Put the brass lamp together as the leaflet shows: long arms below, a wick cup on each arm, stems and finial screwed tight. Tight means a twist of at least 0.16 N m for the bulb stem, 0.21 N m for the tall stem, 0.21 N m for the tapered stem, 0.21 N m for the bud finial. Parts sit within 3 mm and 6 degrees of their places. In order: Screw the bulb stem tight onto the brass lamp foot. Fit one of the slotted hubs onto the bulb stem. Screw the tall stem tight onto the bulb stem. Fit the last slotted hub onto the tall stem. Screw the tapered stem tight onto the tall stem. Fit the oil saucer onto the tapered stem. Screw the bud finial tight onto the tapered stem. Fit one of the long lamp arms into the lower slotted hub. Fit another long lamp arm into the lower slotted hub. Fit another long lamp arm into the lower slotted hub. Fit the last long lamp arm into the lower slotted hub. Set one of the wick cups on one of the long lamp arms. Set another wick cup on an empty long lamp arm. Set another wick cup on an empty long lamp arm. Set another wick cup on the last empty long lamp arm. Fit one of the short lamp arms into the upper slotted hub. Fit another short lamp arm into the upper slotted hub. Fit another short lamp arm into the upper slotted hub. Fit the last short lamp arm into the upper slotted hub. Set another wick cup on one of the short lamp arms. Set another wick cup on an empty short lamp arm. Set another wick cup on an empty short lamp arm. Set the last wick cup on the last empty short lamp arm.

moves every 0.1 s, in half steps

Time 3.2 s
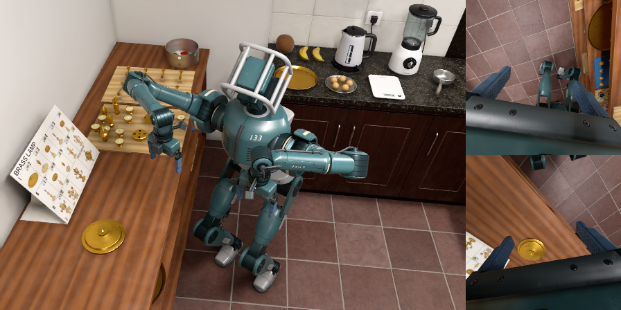C543 R453787532499600500582500443110e419745599 L533779479499600499418500557110e606738490

hold
hold
hold
hold
R477508522500502500500
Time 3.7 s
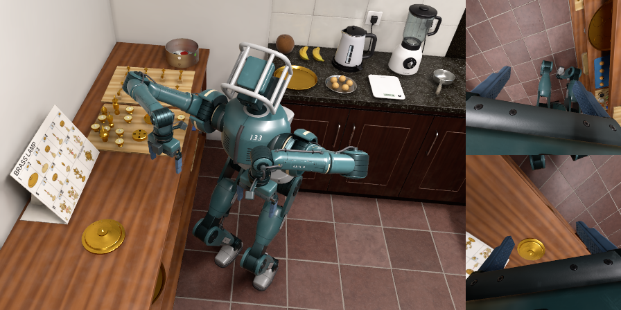C543 R453787533499600500582500443110e419745598 L533779479499600499418500557110e606738490

R451518548500504500500
R425530571500508500500
R410540584500512500500e474554602
R404550587500518500500e483562612
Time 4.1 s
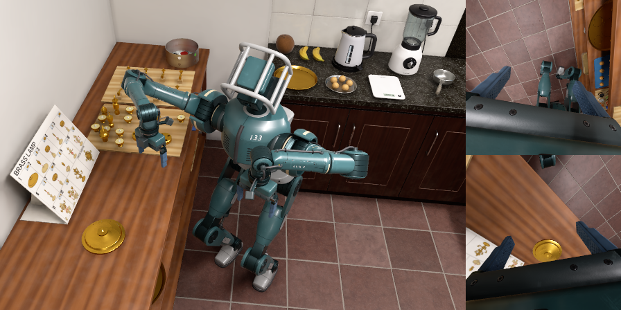C543 R436794549500600499577500437110e414754616 L533779479499600499418500557110e606738490

R404554587500522500500e492568606
R406562586503530500500e501570598
R408566583503538500460
R409570581502548501500
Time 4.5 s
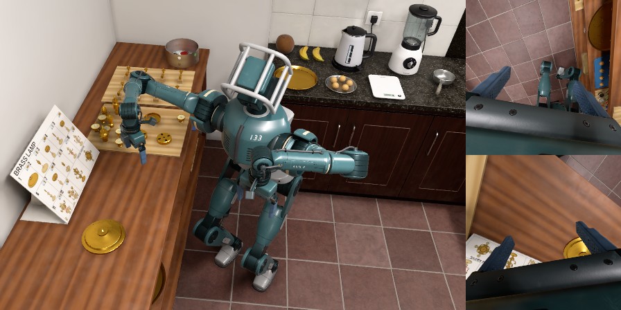C543 R416808567501600500560500420105e413770638 L533779479499600500418500557110e606738490

R414574582502560501500
R416572586502578501500
R418566593502592501500
R422554601500598503500
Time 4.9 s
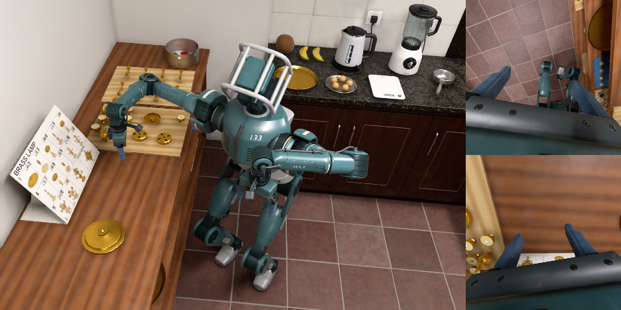C543 R398823586501600500504500400070e420783654 L533779479499600499418500557110e606738490

R423542610500604503500e547550560
R423528615502604501500e544544551
R424518618500600500500e538536538
R424510621500592500500
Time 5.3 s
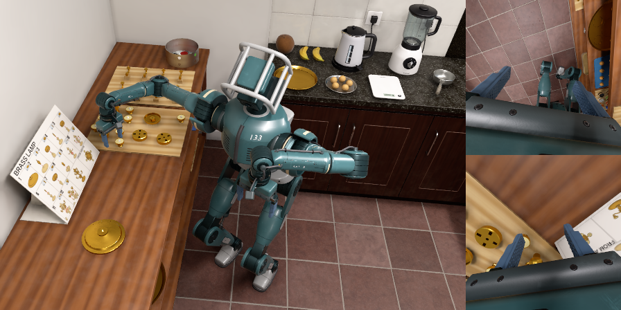C543 R382829612501600499435500424070e430792665 L533779479499600499418500557110e606737490

R425506619502584501500
R428504616502576501500
R431506609502566501500
R445514582502548501500
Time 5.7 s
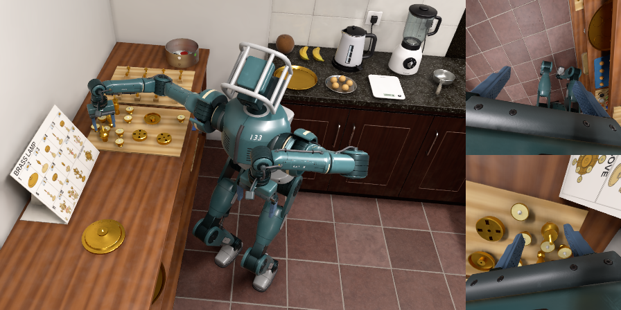C543 R368831636501600499405501468070e433794668 L533779479499600499418500557110e606737490

R464520548502530504500
R483512522
R492504507502504501500
hold
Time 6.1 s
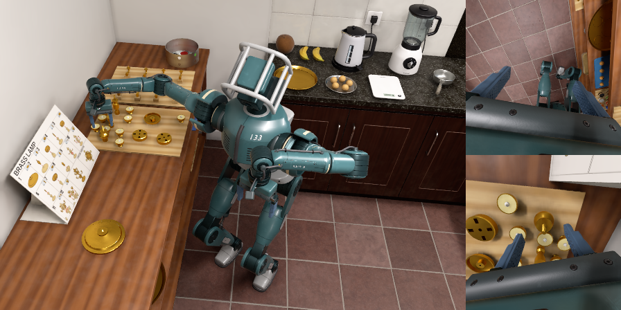C543 R364833640500600500403500476070e433793668 L533779479499600499418500557110e606737490

R500498497
hold
R500502500
R500522497
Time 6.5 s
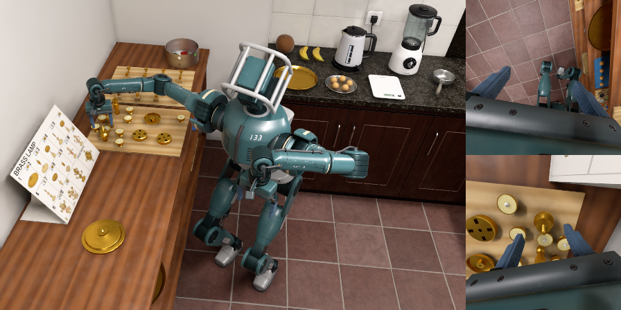C543 R364834640500600500403500476070e433793668 L533779479499600499418500557110e606737490

R498542496
R500558497e502508501
R500564497e502508501
R500554500e502506501
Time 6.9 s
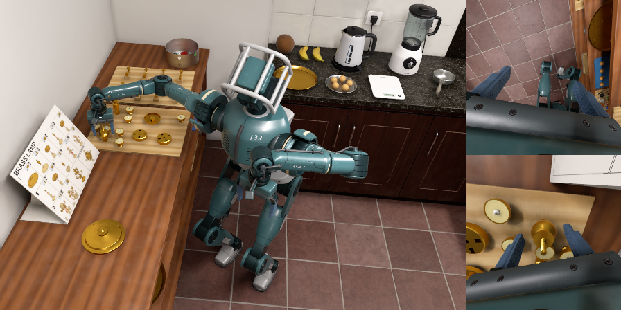C543 R364846639500600501403500476070e433794669 L533779479499600499418500557110e606738490

R500534500499500502460e502504501
R500518500499500502460
R500508500500500500460
R500502500500500500460
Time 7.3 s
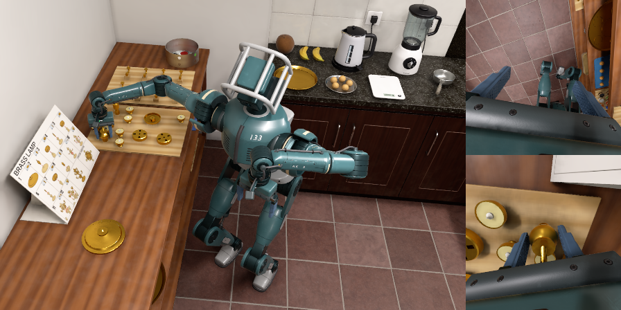C543 R364850640500600500403500476046e434794669 L533779479499600499418500557110e606738490

R501500498500500500460
R501500498500500500490
R500500500498500499490
R500500500498500499490
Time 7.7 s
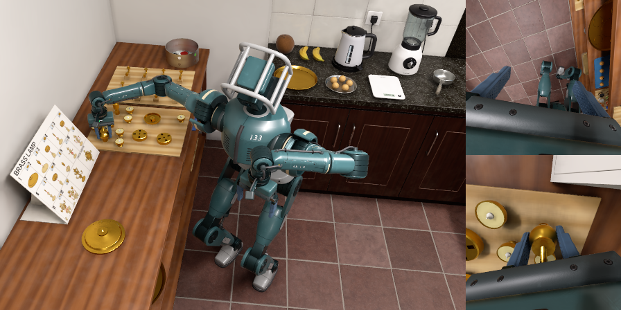C543 R364850640500600500403500476044e434794669 L533779479499600499418500557110e606738490

R500500500500500500500
hold
hold
R500474500
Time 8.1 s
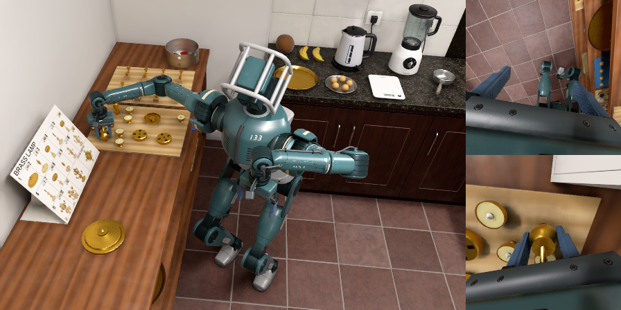C543 R364850640500600500403500476044e434794669 L533779479499600499418500557110e606738490

R499446494500496500500
R503430467500480500500
R508428435500462500500
R509438402500442500500e467482468
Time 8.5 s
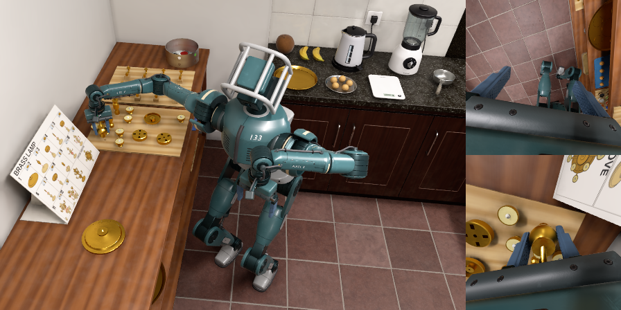C543 R365836630500600500409500458044e431792667 L533779479499600499418500557110e606738490

R511448381500426500500e457478455
R513460372500418500500
R514470370500418500500
R518478368500420500500
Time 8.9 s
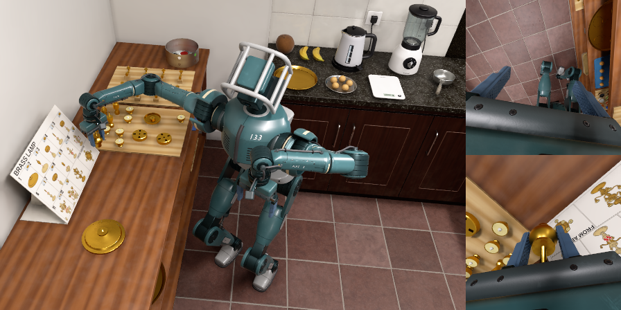C543 R368828602500600500450500414044e422785657 L533779479499600499418500557110e606737490

R519484367500422500500
R521490368500428500500
R525494366498434499500
R527498368498440499500
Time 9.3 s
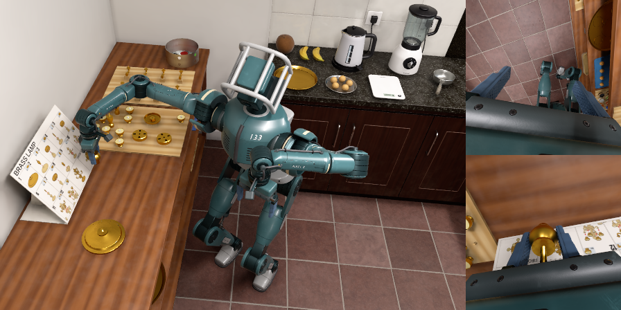C543 R373826574500600501500501400044e413776640 L533779479499600499418500557110e606737490

R528502369500444500500
R530504370499452502500
R532504370499456502500
R532506370500460500500
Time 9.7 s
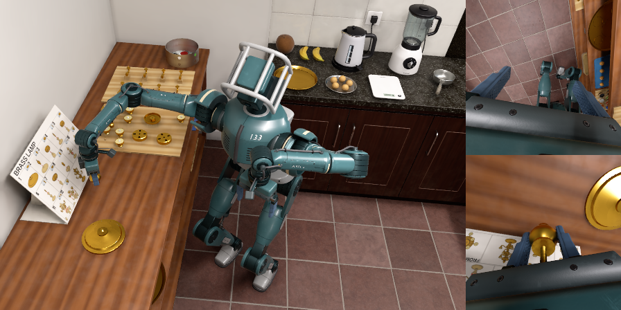C543 R379828545499600501536501407044e409772617 L533779479499600499418500557110e606737490

R534510371500464500500e507488383
R535512369497468500500
R536510372497472500500
R535516377499476502500
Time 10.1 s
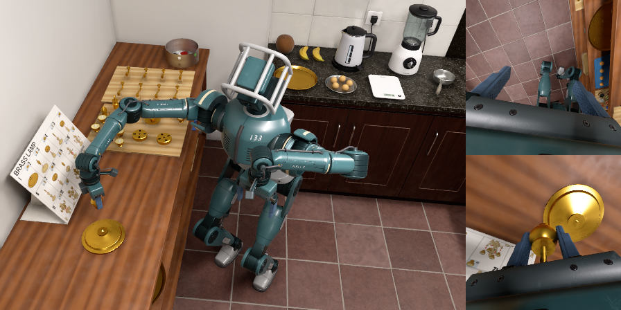C543 R387831517500600500557500418044e412771591 L533779479499600499418500557110e606738490

R532520387499480502500
R522522418499486502500
R513522449499492502500
R503512477
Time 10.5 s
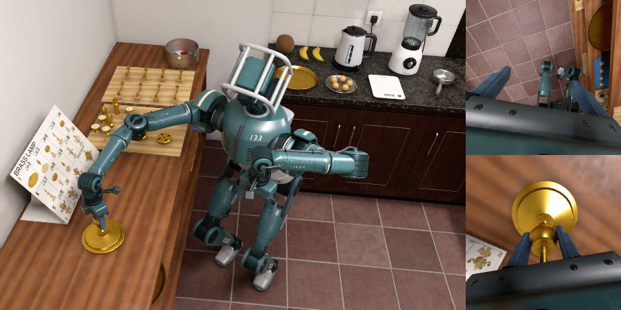C543 R392836502499600500565501424044e420776572 L533779479499600499418500557110e606738490

hold
hold
hold
hold
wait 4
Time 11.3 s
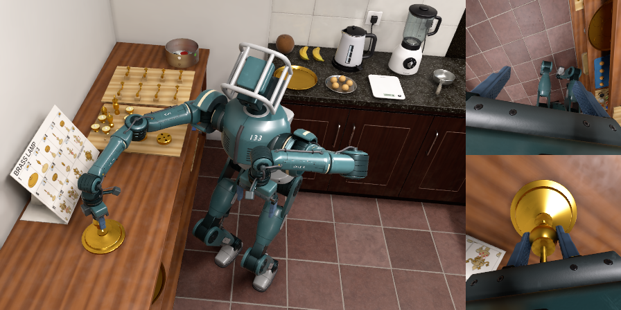C543 R392836501499600500564501424044e421776571 L533779479499600499418500557110e606738490

R502508501
R503516502
R503520502
R500516500
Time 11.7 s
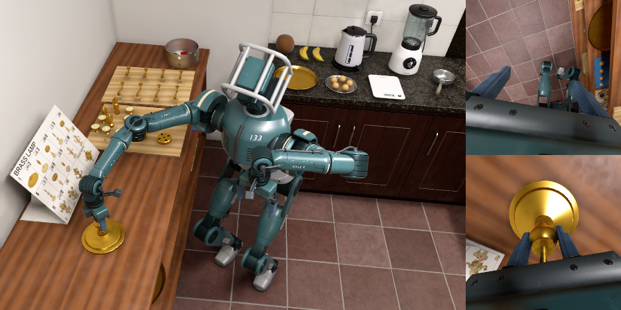C543 R392839502499600500564501423044e420777571 L533779479499600499418500557110e606738490

R500516500
R500514500
hold
hold
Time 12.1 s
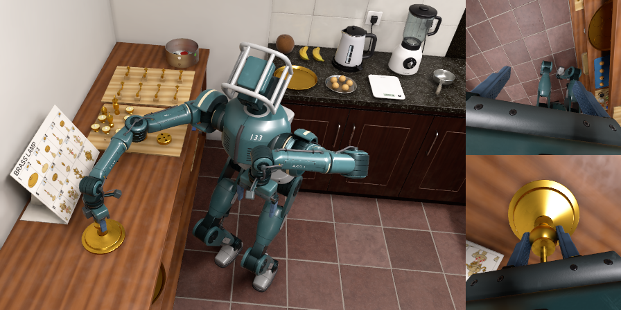C543 R392840502499600500564500423044e420778571 L533779479499600499418500557110e606738490

R502502501
R502494501500500500500
R502490501
hold
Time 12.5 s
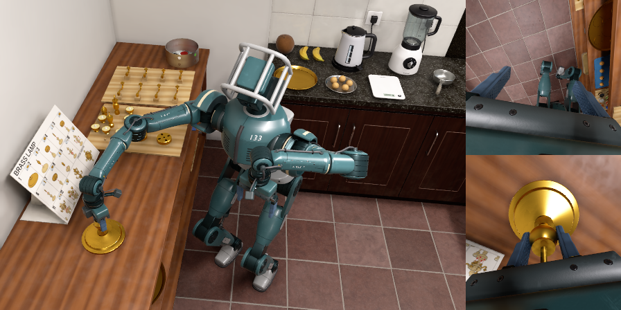C543 R392839502499600500564500423044e420778572 L533779479499600499418500557110e606738490

hold
hold
R501500498499500502500
R501500498
R500504500
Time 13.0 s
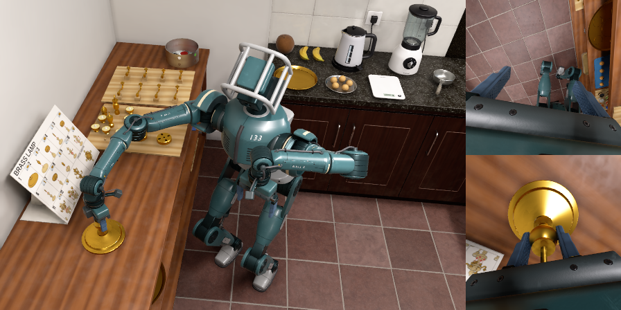C543 R392839501498600499564500423044e420777572 L533779479499600499418500557110e606738490

R500508500
R500512500
R500510500
hold
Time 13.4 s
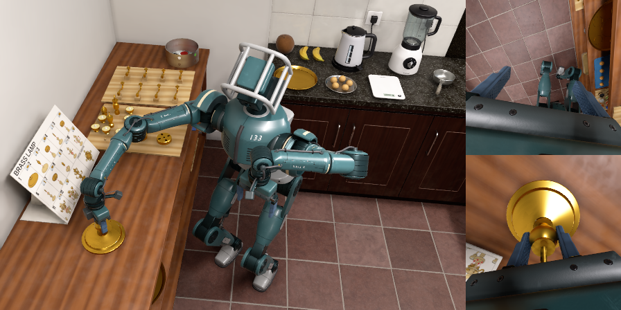C543 R392842501499600499564500423044e420779572 L533779479499600499418500557110e606738490

hold
R498500499499546502500
R500500500500592503500
R499500502502610501500
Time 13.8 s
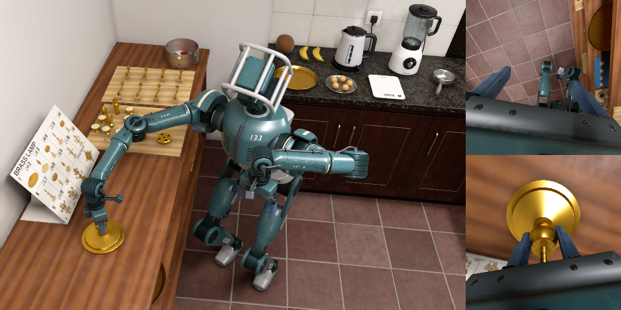C543 R392842501498600499536500407044e420778572 L533779479499600499418500557110e606738490

R499500502502612501500e506492489
R499500502502614501500
R499500502502614501500
R499500502503612500500
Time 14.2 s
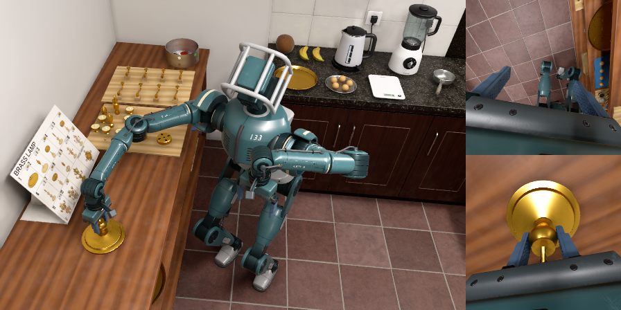C543 R392842501498600501455500411044e421777570 L533779479499600499418500557110e606737490

R499500502503612500500
R499500502503614500500
R499500502501614498500
R499500502501612498500
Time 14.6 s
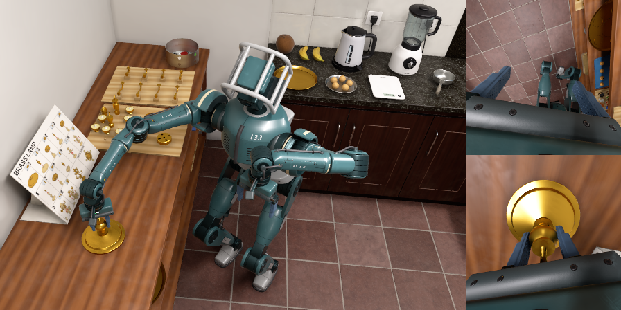C543 R392842501499600502404500474044e422778569 L533779479499600499418500557110e606737490

R499500502501612498500e505496491
R499500502501614498500
R499500502501614498500
R499500502501612498500
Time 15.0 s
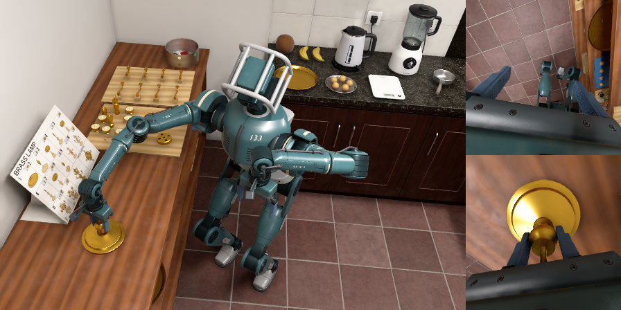C543 R392842501501600502416500554044e422777568 L533779479499600499418500557110e606738490

R499500502500614500500
R500500500500614500500
R499500502500612500500
R499500502500612500500e498490503
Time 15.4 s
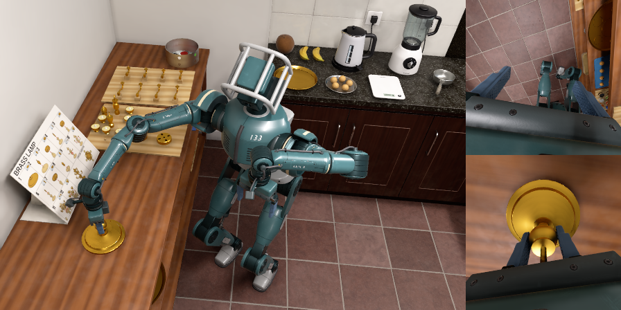C543 R392842501502600500484500599044e422776569 L533779479499600499418500557110e606738490

R499500502500614500500
R500500500500614500500
R500500500500612500500
R499500502500612500500
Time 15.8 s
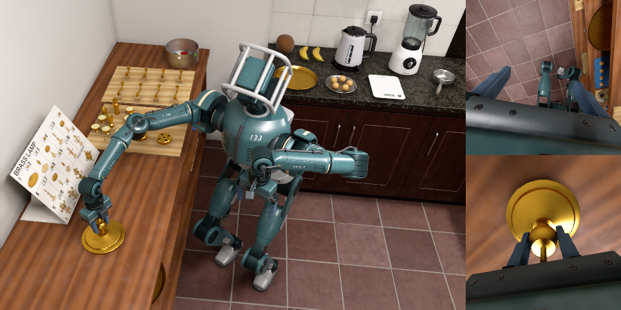C543 R392842501501600498563501578044e421774570 L533779479499600499418500557110e606738490

R499502502500612500500
R499502502500614500500
R499502502500606500500e502486497
R499502502500566500500
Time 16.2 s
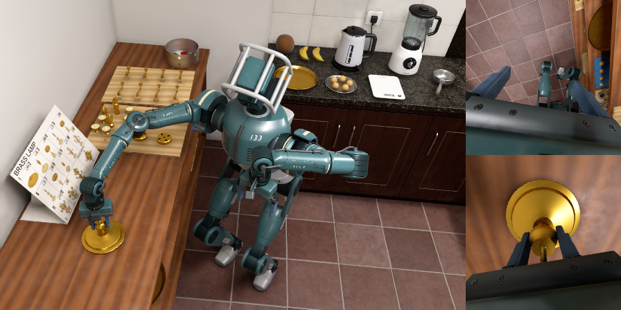C543 R392842501500600497600501508044e421772570 L533779479499600499418500557110e606738490

R499502502500524500513
hold
hold
hold
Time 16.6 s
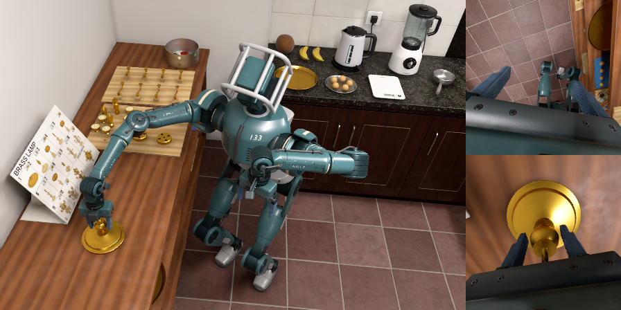C543 R392842502499600497600501497057e422771570 L533779479499600499418500557110e606738490

R501500498500492500500
R501500498500452500500
R501500498500410500500
R500500500500390500500
